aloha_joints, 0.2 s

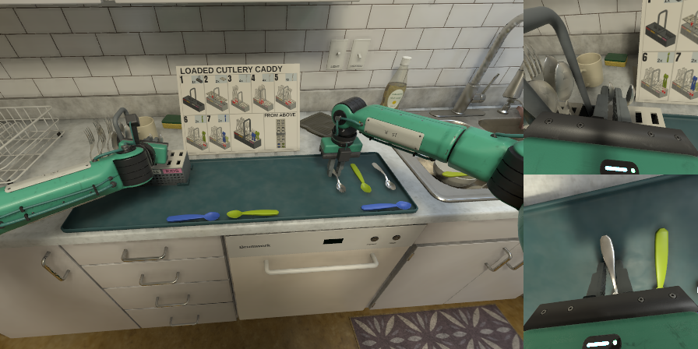R joints 86 36 -93 72 -91 84 35, 720 -272 933, 0 0 -100, 1 -100 0, 17. L joints 74 50 -85 104 5 -62 -108, 769 287 1040, 95 14 -29, 7 -97 -23, 9. Torso joints 647. Base. Head -3 41. Camera 141 -5 1446, 75 -4 -66, -6 -100 0
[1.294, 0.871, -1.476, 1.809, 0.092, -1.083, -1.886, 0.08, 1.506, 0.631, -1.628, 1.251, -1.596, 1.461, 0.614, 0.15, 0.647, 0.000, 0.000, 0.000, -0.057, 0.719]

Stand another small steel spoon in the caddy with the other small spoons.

[1.294, 0.871, -1.476, 1.809, 0.092, -1.083, -1.886, 0.00, 1.505, 0.631, -1.628, 1.251, -1.595, 1.460, 0.614, 0.15, 0.647, 0.000, 0.000, 0.000, -0.056, 0.719]
